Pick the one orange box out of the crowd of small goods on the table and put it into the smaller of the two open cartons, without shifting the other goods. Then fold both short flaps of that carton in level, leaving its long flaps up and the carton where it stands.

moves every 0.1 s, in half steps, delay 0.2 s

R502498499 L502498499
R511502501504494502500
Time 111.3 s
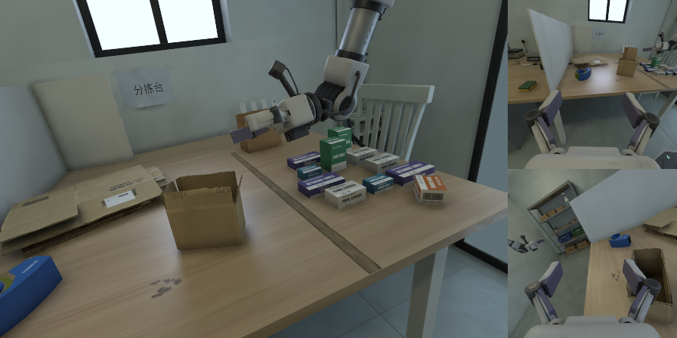C522 R490526363411507456462540583096e570450375 L420526203479507598598500521096e468453142

R524506506508484504500
R537512511511476507500
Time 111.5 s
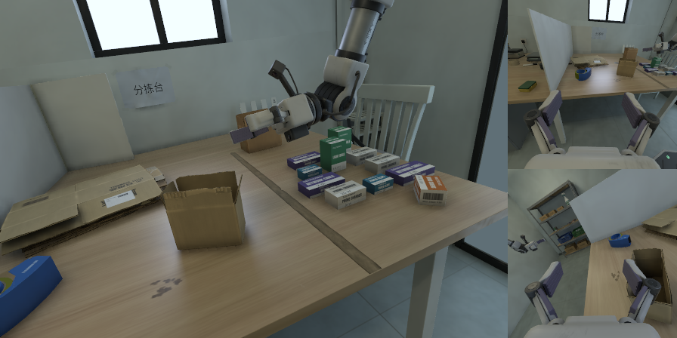C522 R491526363411507454460539583096e570451376 L420526202479507598598500521096e468453142

R546516514514470507500
R548518514515468506500 L503498500
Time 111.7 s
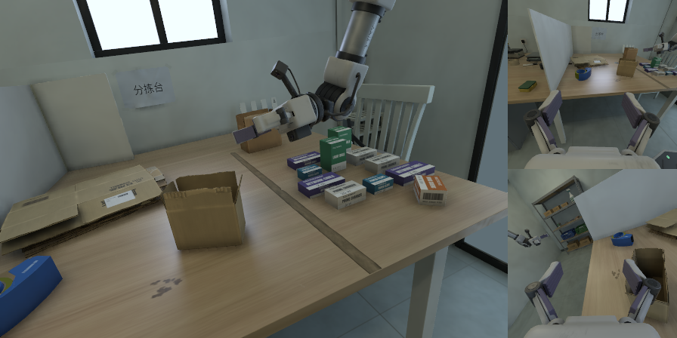C522 R495527364415507447452535581096e572453377 L420526202479507598598500521096e468453142

R550516513516466507500
R550516513516466507500
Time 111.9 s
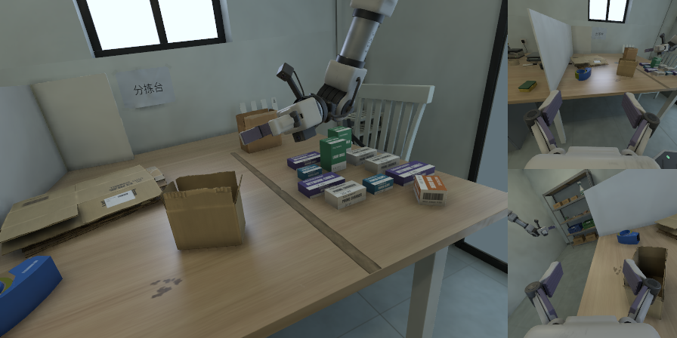C522 R501530366424509436440527575096e573455377 L420526203479507598598500521096e468453142

R548516514515466508500
R548518514515466508500
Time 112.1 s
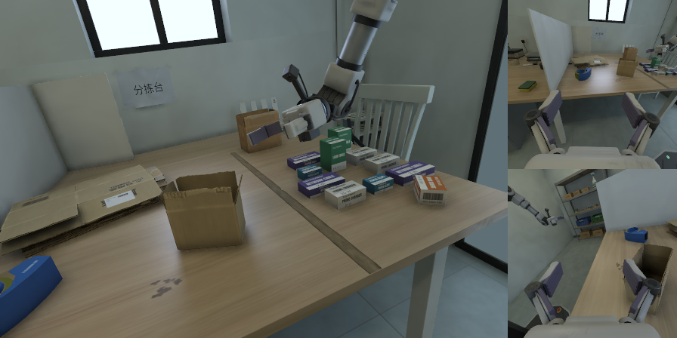C522 R506532368432511427430521568096e573458378 L420526203479507598598500521096e468453142

R550518513516466507500
R550518513518466509500
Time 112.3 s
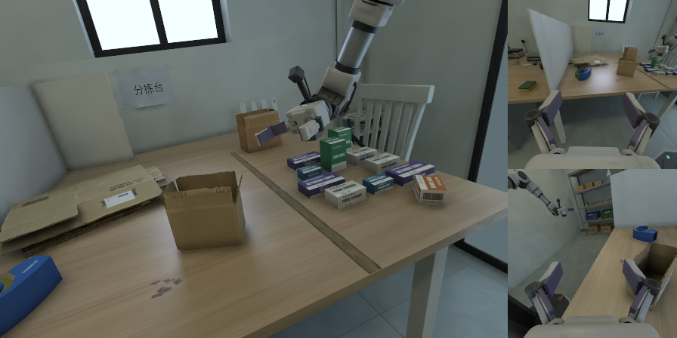C522 R512534370442513420421515560096e571461378 L420526203479507598598500521096e468453142

R550516513518466509500
R550518513516464507500
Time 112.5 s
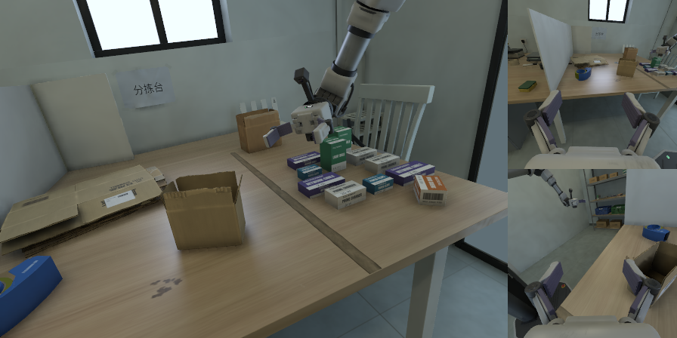C522 R516536371449516415416511553096e571464378 L420526203479507598598500521096e468453142

R548518514515466508500
R548518514515466508500
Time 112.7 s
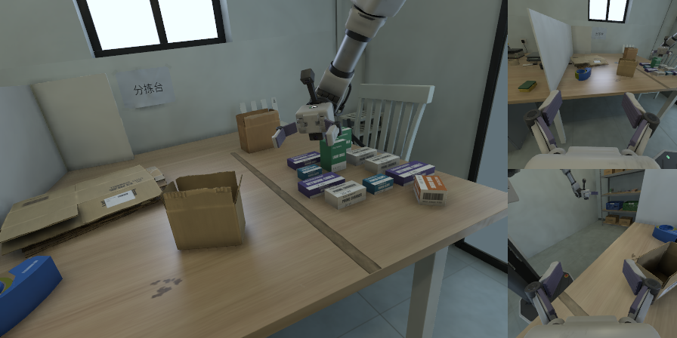C522 R522539373463521410408504539096e569467378 L420526203479507598598500521096e468453142

R550516513516466507500
R550516513516466507500
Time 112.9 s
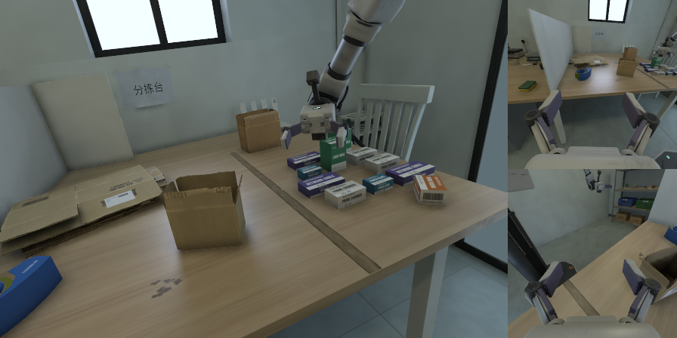C522 R528541375473525407404499527096e568470377 L420526203479507598598500521096e468453142

R548518514516464507500
R548518514516464507500
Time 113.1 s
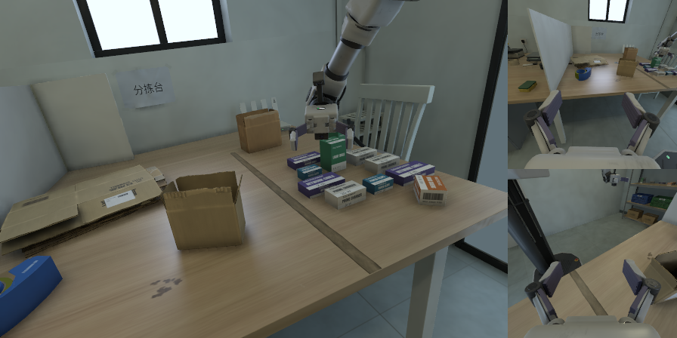C522 R532542377481529406402496518096e568471377 L420526203479507598598500521096e468453142

R548518514516466510500
R550518516516466510500
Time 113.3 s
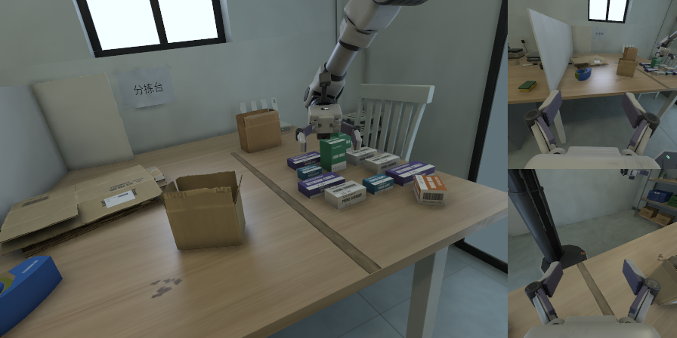C522 R537544379493534406400493505096e567473377 L420526203479507598598500521096e468453142

R551518515516464507500
R550518516516464507500
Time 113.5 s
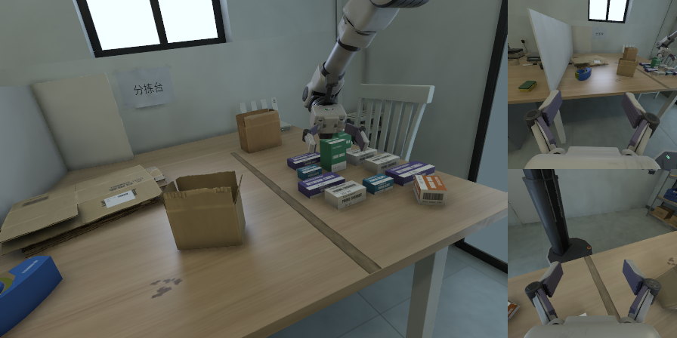C522 R543547381506541409401489489096e567473377 L420526203479507598598500521096e468453142

R550518516518466509500
R550518516518466509500
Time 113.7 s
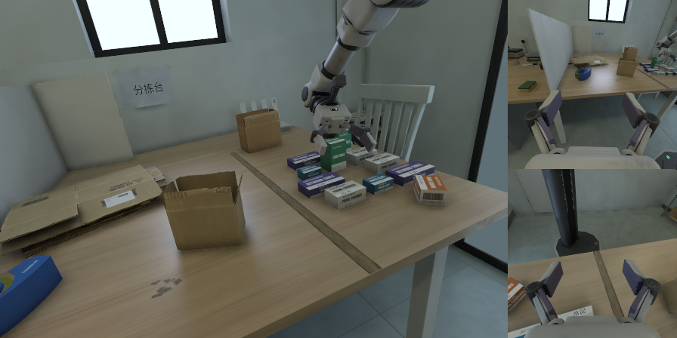C522 R547549383513545412403487479096e567473377 L420526203479507598598500521096e468453142

R550516516516464507500
R548518517516464507500
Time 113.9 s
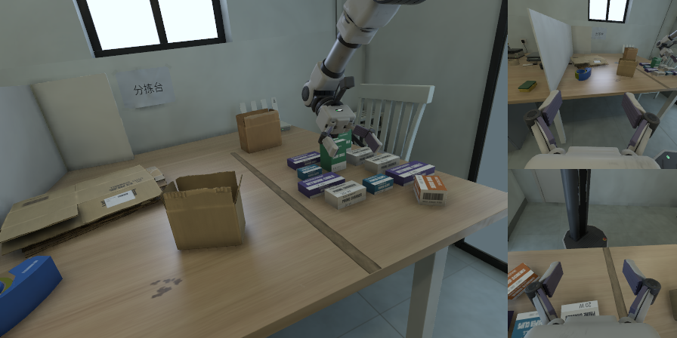C522 R553551385522551417407486466096e568471377 L420526203479507598598500521096e468453142

R548518517518466509500
R548518517518466509500
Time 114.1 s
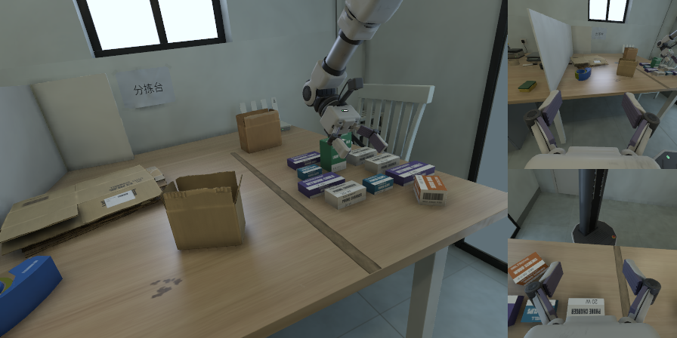C522 R558553387531557424413486454096e568469377 L420526203479507598598500521096e468453142

R548516517518464509500
R548516517516464507500
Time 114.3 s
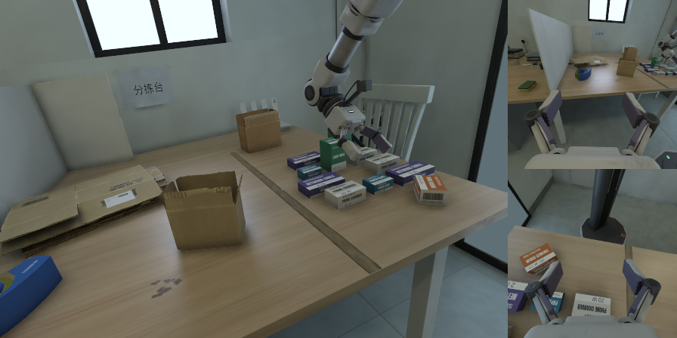C522 R563555389538562432419486443096e571465378 L420526203479507598598500521096e468453142

R547518519516466507500
R547518519518466509500
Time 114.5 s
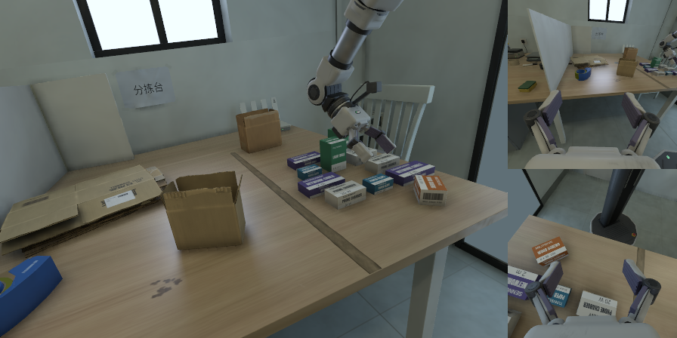C522 R568557391545567441428488432096e573462379 L420526203479507598598500521096e468453142

R549518519519466507500
R548516520518466506500
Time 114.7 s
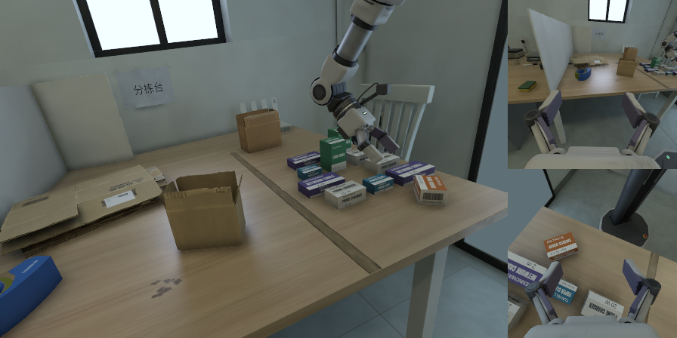C522 R575560394550573454440491420096e577460379 L420526203479507598598500521096e468453142

R547516519516466507500
R540514514514470507500
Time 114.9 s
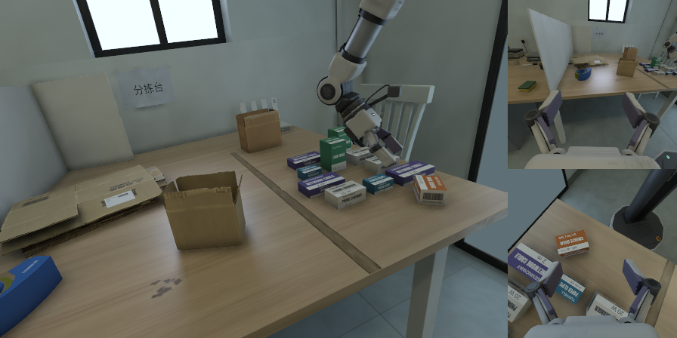C522 R579562396553576463448494415096e582457380 L420526203479507598598500521096e468453142

R530510511511478507500
R519506507508486504500
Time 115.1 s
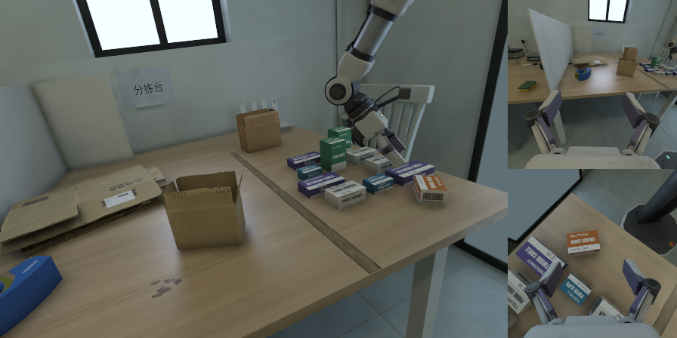C522 R583564398555579473458497409096e587456381 L420526203479507598598500521096e468453142

hold
R503498497
